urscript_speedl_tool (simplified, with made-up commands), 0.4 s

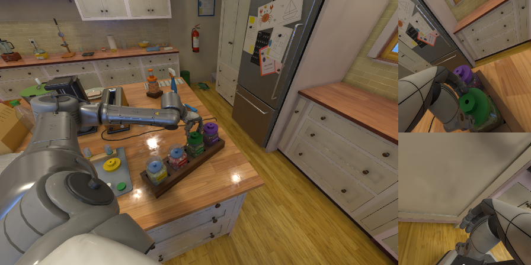R 220 1128 -328, 0 100 0, -23 0 -97, 30, tips 15 28 134, 25 74 135, 6 74 135, -11 74 131. L -25 513 599, -1 100 -2, -70 -2 -71, 50, tips 13 -18 134, 26 -84 135, 7 -84 135, -11 -43 71. Base. Head 35 40. Camera 1601, 0 64 76, 100 0 0

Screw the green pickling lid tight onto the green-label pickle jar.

right: speedl(in_tool([0.000, 0.000, 0.000, 0.00, 0.00, 0.00]), a=5)
right: rq_move(182)
right: set_thumb([0.000, 0.000, 0.000])
right: set_index([0.000, 0.000, 0.000])
right: set_middle([0.000, 0.000, 0.000])
right: set_ring([0.000, 0.000, 0.000])
left: speedl(in_tool([0.001, 0.001, -0.001, 0.02, 0.00, -1.82]), a=5)
left: rq_move(133)
left: set_thumb([0.000, 0.000, 0.000])
left: set_index([0.000, 0.000, 0.000])
left: set_middle([0.000, 0.000, 0.000])
left: set_ring([0.000, 0.000, 0.000])
set_base([0.000, 0.000, 0.000])
set_head([0.00, 0.00])
